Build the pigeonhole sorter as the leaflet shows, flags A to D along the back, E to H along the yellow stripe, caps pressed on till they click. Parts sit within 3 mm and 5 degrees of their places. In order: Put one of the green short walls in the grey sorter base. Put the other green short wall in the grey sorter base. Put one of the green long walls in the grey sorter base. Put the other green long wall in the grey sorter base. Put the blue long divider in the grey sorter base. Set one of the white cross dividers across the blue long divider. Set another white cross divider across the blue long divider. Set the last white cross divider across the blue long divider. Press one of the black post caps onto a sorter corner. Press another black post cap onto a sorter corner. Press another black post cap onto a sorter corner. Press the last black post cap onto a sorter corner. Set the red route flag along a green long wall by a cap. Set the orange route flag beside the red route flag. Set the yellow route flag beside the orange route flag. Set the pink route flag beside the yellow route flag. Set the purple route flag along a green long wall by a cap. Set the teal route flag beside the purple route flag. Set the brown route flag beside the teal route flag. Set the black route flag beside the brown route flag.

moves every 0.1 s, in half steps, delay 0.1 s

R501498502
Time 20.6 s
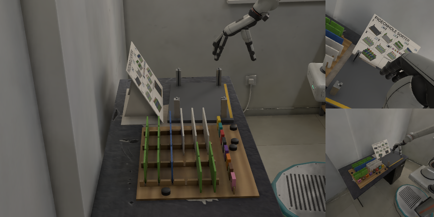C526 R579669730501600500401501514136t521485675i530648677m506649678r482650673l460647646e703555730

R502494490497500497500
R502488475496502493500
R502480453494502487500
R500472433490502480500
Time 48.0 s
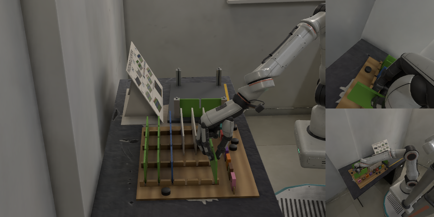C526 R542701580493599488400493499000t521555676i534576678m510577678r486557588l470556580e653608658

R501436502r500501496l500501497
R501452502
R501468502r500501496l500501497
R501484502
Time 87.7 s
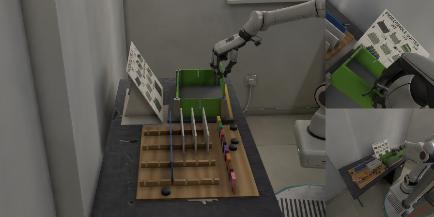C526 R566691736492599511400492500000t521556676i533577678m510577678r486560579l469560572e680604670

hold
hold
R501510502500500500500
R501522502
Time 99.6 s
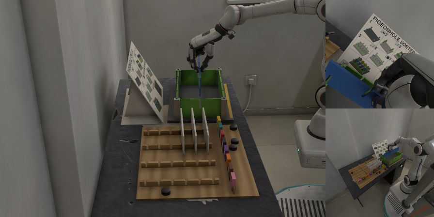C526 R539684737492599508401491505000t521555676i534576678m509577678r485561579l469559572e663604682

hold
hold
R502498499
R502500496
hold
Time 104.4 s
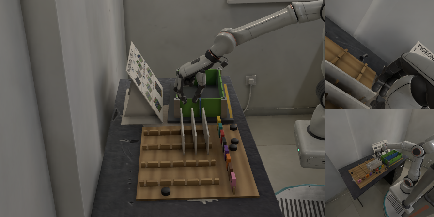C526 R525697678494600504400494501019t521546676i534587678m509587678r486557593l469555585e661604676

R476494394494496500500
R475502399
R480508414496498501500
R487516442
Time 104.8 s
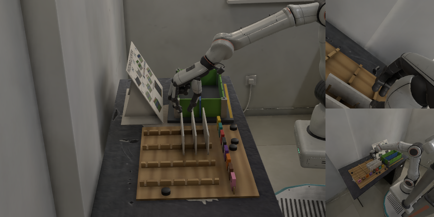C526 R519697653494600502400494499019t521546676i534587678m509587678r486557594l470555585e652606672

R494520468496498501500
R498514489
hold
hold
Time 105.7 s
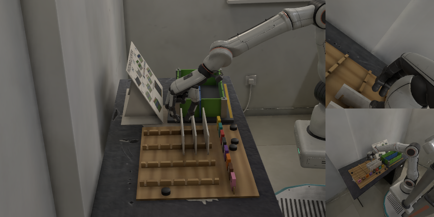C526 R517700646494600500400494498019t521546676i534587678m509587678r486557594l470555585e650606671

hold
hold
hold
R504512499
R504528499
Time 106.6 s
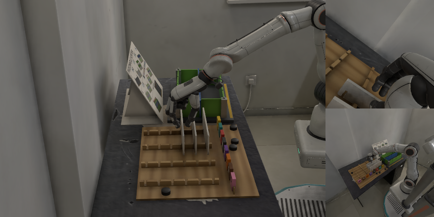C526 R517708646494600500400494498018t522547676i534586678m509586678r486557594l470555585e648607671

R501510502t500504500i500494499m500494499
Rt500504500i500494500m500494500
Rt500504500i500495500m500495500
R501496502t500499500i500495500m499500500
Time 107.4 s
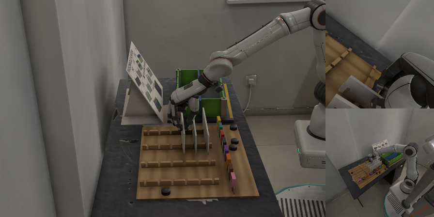C526 R517709646494600500400494498002t521553676i533576678m509576678r486557592l470556584e647607671

R503438500r500500496l501501496
R504430502r500500496
R501426502r500501496l500501497
R501434502r499501496l500501497
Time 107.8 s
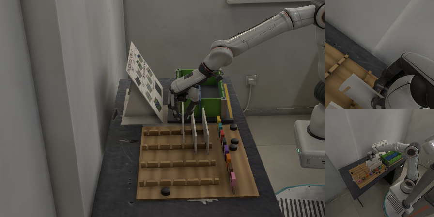C526 R517697646493600500400493498000t521554676i533576677m508575678r486557587l470557578e652606672

R501450502
R503466500r499501496l500501497
R501484502
Rr500502497l500501497
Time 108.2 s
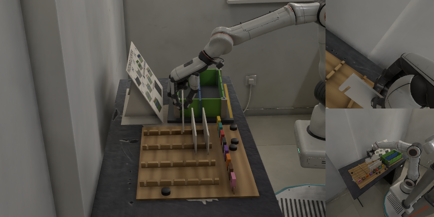C526 R517686646494600500400494498000t521554676i533576677m508575678r486558582l469559574e654606672

hold
hold
R505488517500506500500r499502499
R506478537500512500500
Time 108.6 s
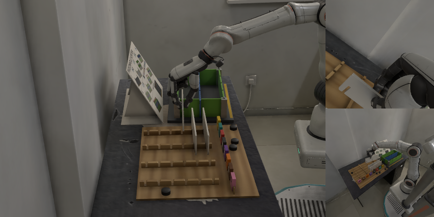C526 R517686646494600500400494498000t521554676i533576677m508575678r486560580l469559572e654606672

R509476564502522499500
R513482587502530499500
R513488600503534497500
R513494606504536499500
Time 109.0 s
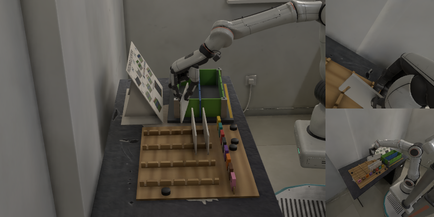C526 R519682662495600501402494517000t521554676i533576677m508575678r485561579l469559572e657605674

R512496607504538499500
R514494607503538497500
R513494609506538498500
R514494610506538498500
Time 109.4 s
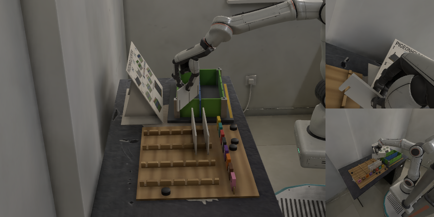C526 R521681682496600503408496540000t521554676i533576677m508575678r485561579l469559572e658605675

R512496607506538498500
R513496611506538498500
R513496609505538496500
R513496609505538496500
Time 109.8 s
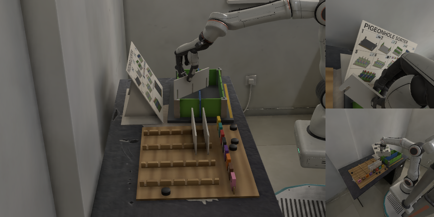C526 R523681705499600505423496564000t521554676i533576677m508575678r485561579l469559572e655605677

R512496607506538498500
R514496610506538498500
R514494607506538498500t502524491m499487493
R514494610506538498500
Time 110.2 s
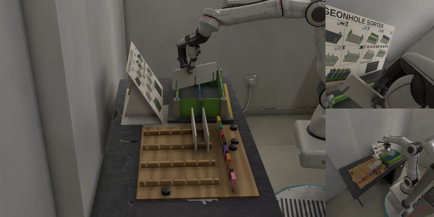C526 R526680728503600507444496583000t521554676i533576677m508575678r485561579l469559572e648607681

R512496607505538496500
R513496609505538496500
R513498609506536498500
R513500606504536499500
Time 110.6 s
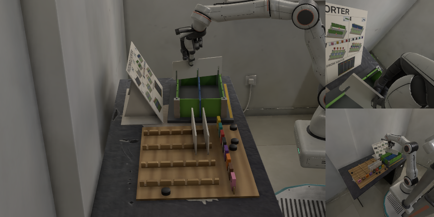C526 R529679755507600507473495596000t521554676i533576677m507575678r485561579l469559572e636613689

R511504597503534497500
R510512581503528497500
R508518554504520499500
R505522530504512499500
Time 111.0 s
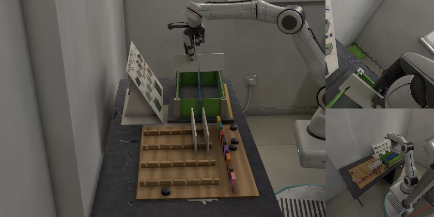C526 R531680772509599506494495600000t521554676i533576677m507575678r485561579l469559572e627619695

R502512511
hold
R502498499
hold
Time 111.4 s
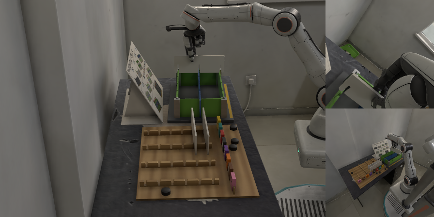C526 R531684777510599507499493600000t521554676i533576677m507575678r485561579l469559572e625621697

hold
hold
hold
R502498496
hold
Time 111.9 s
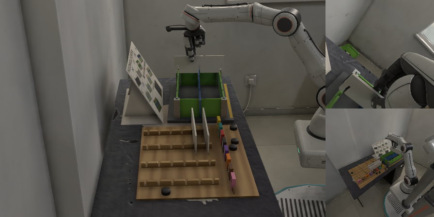C526 R531684777510599507499493600000t521554676i533576677m507575678r485561579l469559572e625621697

hold
hold
R502512499
R502530499
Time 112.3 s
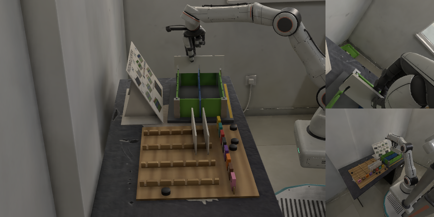C526 R531684776510599507499493600000t521554676i533576677m507575678r485561579l469559572e625621697

R502546499498498501500
R502554499t501524491i499489496
R502546499
R502534499
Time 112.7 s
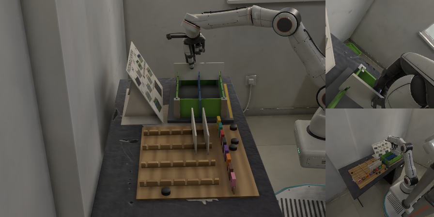C526 R531696776510599507498494600000t521554676i534576678m507575678r485561579l469559572e625621698

R502516499
hold
hold
hold
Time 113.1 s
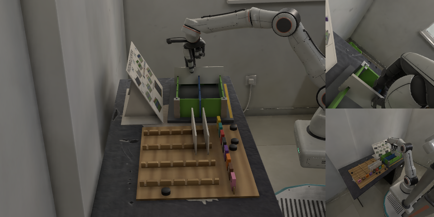C526 R531698776510599507498493600000t521554676i534576678m507575678r485561579l469559572e624621698

R503502500500504500500
R503510500500506500500
R501520502
R502528499
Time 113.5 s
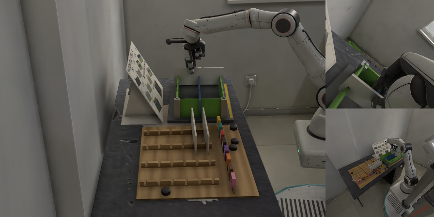C526 R531700776510599507501493600000t521554676i534576678m507575678r485561579l469559572e624622698

R502536499
R502540499
R503536500
R503526500
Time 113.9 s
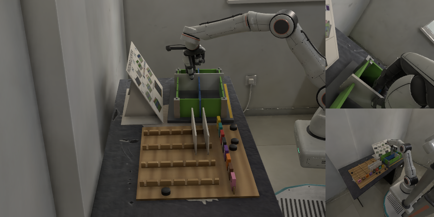C526 R531708776510599506501493600000t521554676i534576678m507575678r485561579l469559572e622623698

R504512499
R502502499
hold
hold
R502498499t500512496i498495498m500493496
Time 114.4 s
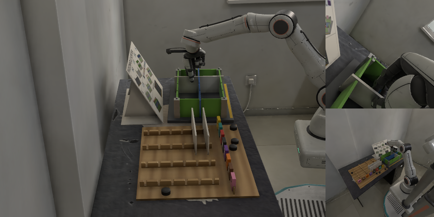C526 R531711776510599507501493600000t521554676i534576678m508575678r485561579l469559572e622623699

R502496499t501500500i500499500m500499500
Rt500499500i500501500m500501500
R502494499t500499500i500502500m500501500
R502480499t500499500i500502500m500502500
R502462496501498502500t500498500i500503500m500503500
R502450475501490502500t500493500i500508500m500509500r500498505l501498505
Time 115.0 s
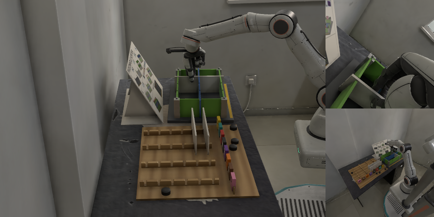C526 R531709776510599507501493600005t521551676i534578678m508578678r485561579l469559572e622623699

R502450448498482501500t500495500m501508500
R501466419498474501500i500505500r500498509l501497508
R499482402498466501500r500498507l500499505
R498492395497464500500r500501505l500500504
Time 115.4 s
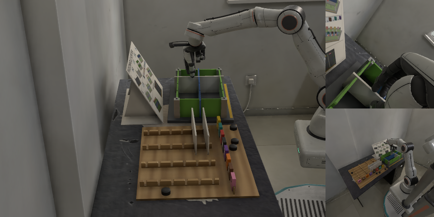C526 R531700766508599508488493599019t521546676i534586678m508586678r485559586l469557578e630617693

R501492395496464501500r500500503l501500502
R501494398497464503500r500500503l501500502
R500494397497464503500l501500502
R500494394496464501500r500499502l501500502
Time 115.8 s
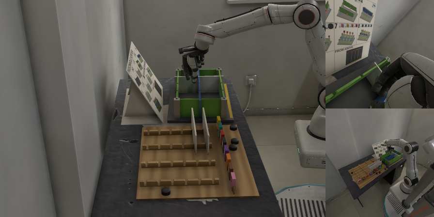C526 R531699744505599509462494592019t521546676i534586678m509586678r486558592l469556583e642610684

R501494395496464501500
R499494399496464501500l500499501
R498494398494462502500
R500494397494462502500
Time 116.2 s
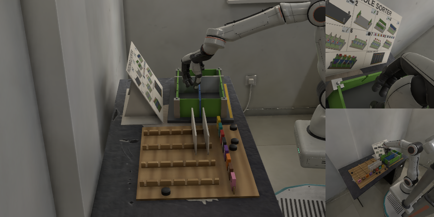C526 R530698721502600509438494579019t521546676i534586678m509587678r486557594l470556585e652606679

R500494397496464501500
R500494397496464501500
R500494397494462502500
R499494399494462502500
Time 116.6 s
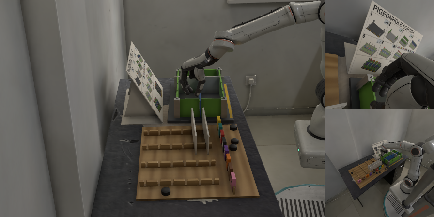C526 R530697698499600508419495558019t521546676i534586678m509587678r486557594l469555585e659604676

R499494399496464501500
R498494398496464501500
R498496398494464502500
R498496398494464502500
